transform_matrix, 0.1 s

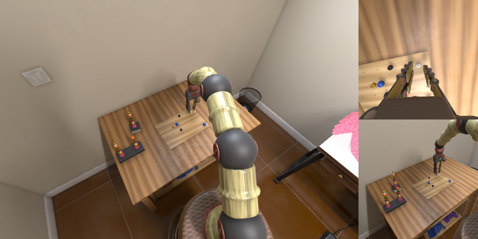R 782 -48 55, -1 1 -100, 23 -97 -1, 30. Base. Camera 55 177 977, 57 -11 -81, -18 -98 0
matrix: 0.974 0.225 -0.009 0.782 0.225 -0.974 0.009 -0.048 -0.007 -0.011 -1.000 0.055; gripper: 0.030
base: 0.000 0.000 0.000

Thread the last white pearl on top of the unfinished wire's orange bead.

matrix: 0.974 0.226 -0.001 0.783 0.226 -0.974 0.005 -0.048 0.000 -0.005 -1.000 0.050
